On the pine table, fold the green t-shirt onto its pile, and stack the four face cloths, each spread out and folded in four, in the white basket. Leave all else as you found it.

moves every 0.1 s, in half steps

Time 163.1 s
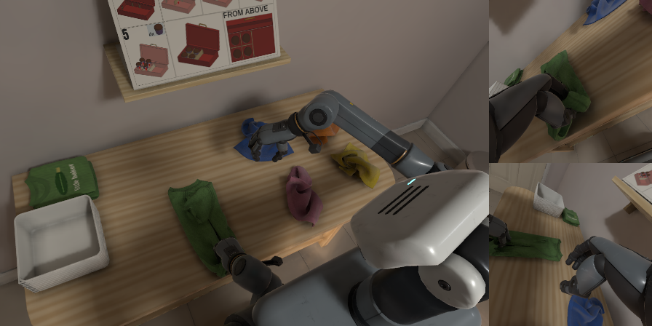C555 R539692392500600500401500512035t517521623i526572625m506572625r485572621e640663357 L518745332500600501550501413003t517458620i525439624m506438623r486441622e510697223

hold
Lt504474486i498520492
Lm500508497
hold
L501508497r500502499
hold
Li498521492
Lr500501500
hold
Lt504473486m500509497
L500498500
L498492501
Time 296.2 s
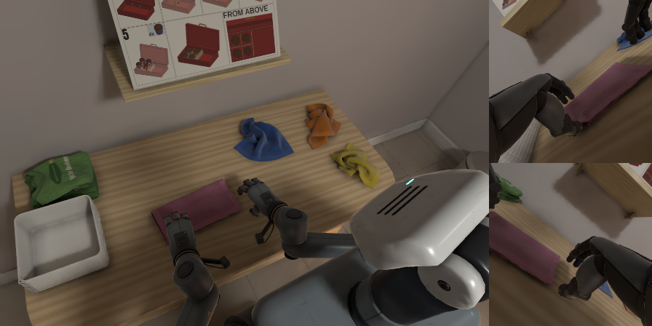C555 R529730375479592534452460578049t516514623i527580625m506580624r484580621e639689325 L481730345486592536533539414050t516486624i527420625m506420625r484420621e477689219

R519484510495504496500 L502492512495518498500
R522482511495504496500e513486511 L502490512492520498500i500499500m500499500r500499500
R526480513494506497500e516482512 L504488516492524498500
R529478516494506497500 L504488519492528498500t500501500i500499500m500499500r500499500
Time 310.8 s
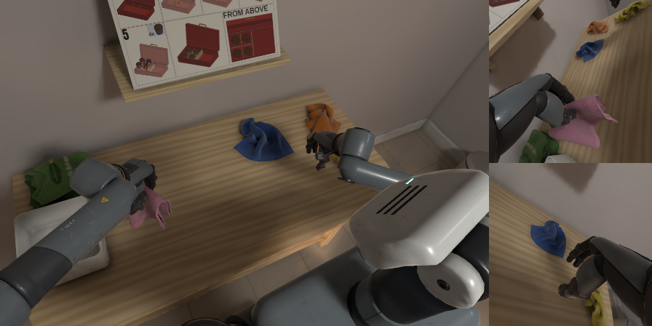C555 R579701402500600500478500598049t516514623i527580625m506580624r484580621e664657333 L456692355500600499470499405004t514460622i525441625m506438625r487445621e432619248

L459474484498480501500t507468483
L454470484498478501500
L451472482497478499500
L450474480497478499500
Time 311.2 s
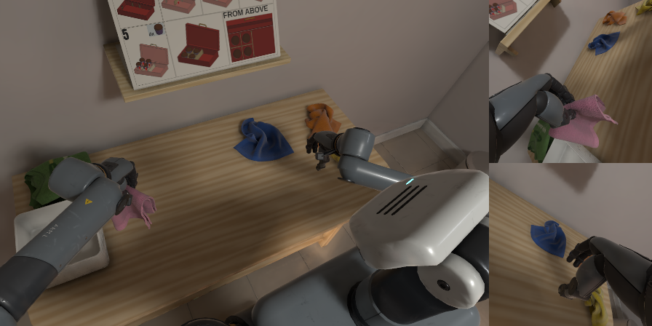C555 R579701402500600500478500597049t516514623i527580625m506580624r484580621e664657333 L446686351500600497485497401004t514460622i525441624m506438625r487445621e433615242

L450476480497478502500r500501500
L449478483497478502500
L449484483497478499500
L452490484497480499500
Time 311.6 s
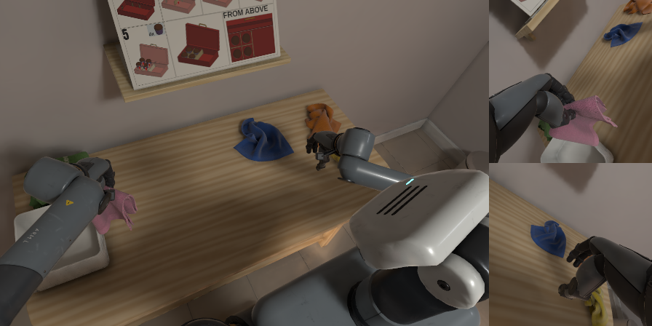C555 R579701402500600500478500597049t516514623i527580625m506580624r484580621e664657333 L435682347500600495502495400004t513460622i525442624m506438625r487445622e435612238

L453496483496482500500
L451498482497482502500i498520491r500502499
L446500482498480501500
L445500483497480499500
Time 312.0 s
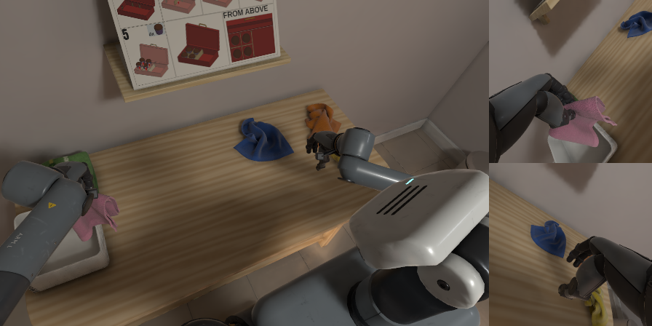C555 R579701402500600500478500598049t516514623i527580625m506580624r484580621e664657333 L424682343501600493516493402003t512460622i524442624m506438625r487446621e436611235

L442500482497480499500
L442500482497480499500
L444502481496482500500m500514494
L445500483496482500500
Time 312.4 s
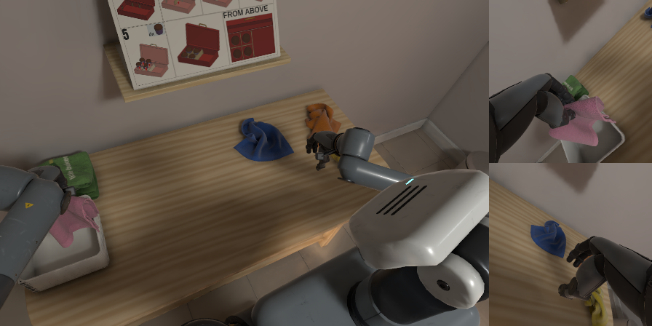C555 R579701402500600500478500598049t516514623i527580625m506580624r484580621e664657333 L412682339503600491530490405003t512460622i524442624m506438625r487446621e436611234

L448500486497484499500
L453502485497484499500e500494504
L460502486497486499500
L466500489497490499500
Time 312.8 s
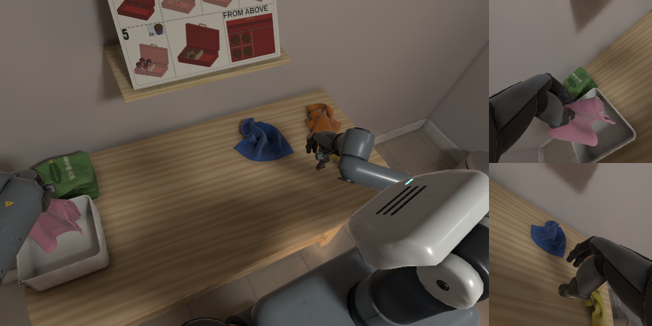C555 R579701402500600500478500598049t516514623i527580625m506580624r484580621e664657333 L402682336505599490540488409003t512460622i524443624m506438625r487445621e436611235

R502500499 L475502493496494500500
L485504497496496500500
R500500500 L493508499495498498500
L497512499495498498500
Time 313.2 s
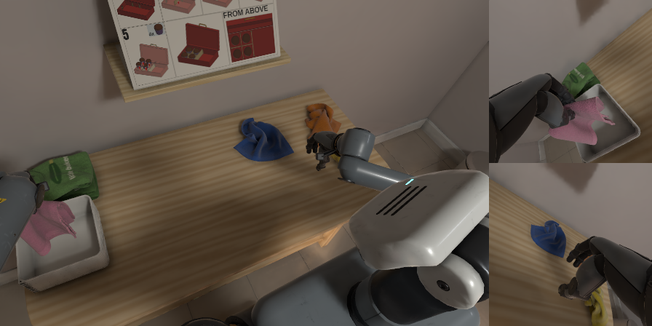C555 R579701402500600500478500597049t516514623i527580625m506580624r484580621e664657332 L399684335506599486542485411003t512460622i524443624m506438625r487445621e435612237

L502518499496498498500
L501526497495500496500t510467483
L501532497494500497500
L502536496494500497500
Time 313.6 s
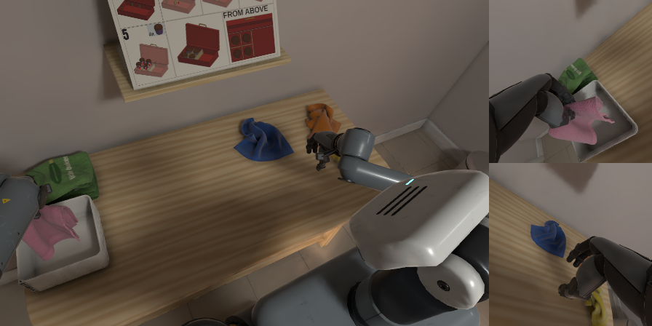C555 R579701402500600500478500598049t516514623i527580625m506580624r484580621e664657332 L399690335508598482542480412003t512460622i524443624m506438625r487445621e434613239

L502538495494500497500
L502536495494500497500
L502536495495500498500
L504534495495500498500
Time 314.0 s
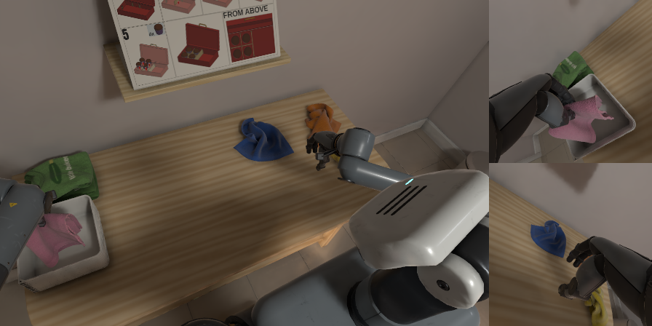C555 R579702402500600500478500598049t516514623i527580625m506580624r484580621e664657332 L400698333510597478542476412003t512461622i524443624m506438625r487445621e433616242

L505530493494500497500
L504526491492500498500
L507528487492500498500
L509528483493500495500
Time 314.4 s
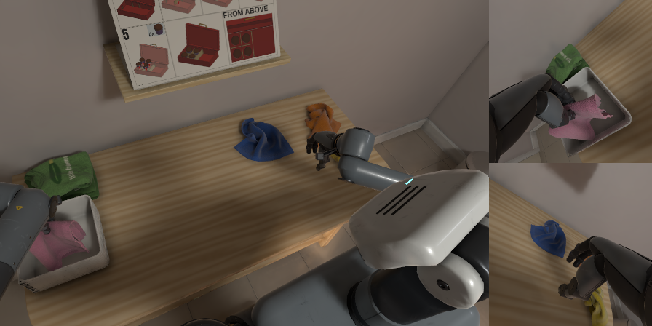C555 R579702402500600500478500598049t516514623i527580625m506580624r484580621e664657332 L401704331513595473541470414003t512461622i524443624m506439625r487446621e433618243

L508526482493500495500
L508524482492500498500
L509524483492500498500
L508524486
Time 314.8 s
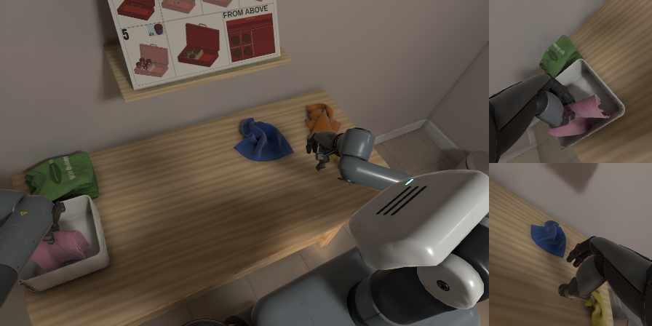C555 R579702402500600500478500598049t516514623i527580625m506580624r484580621e664657332 L403709327515593467540464416003t512461622i524443624m506439625r487446621e432620244

L506524490496500498500
L503522494
L502522499
L498522501
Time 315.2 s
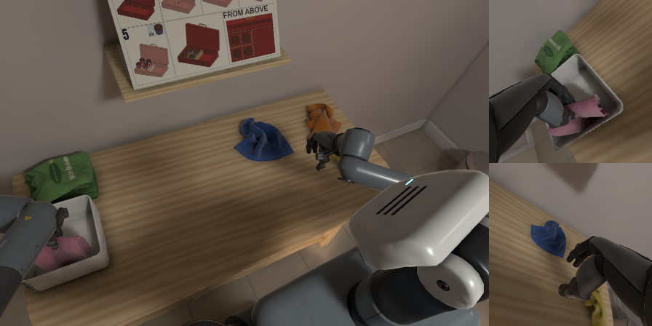C555 R579701402500600500478500597049t516514623i527580625m506580624r484580621e664657332 L404714326516593466540463416003t512461622i524443624m506439625r487446621e432621244

L498524504
L497524506
L496522509
L496520509
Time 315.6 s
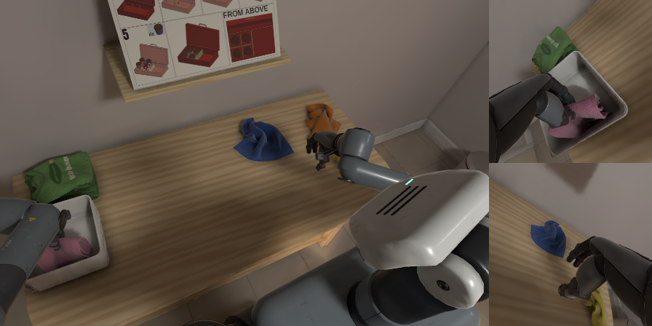C555 R579702402500600500478500598049t516514623i527580625m506580624r484580621e664657332 L403719328516593466540463416003t512461622i524443624m506439625r487446621e432624247

L497520511
L496518509
L498514508
L498510504
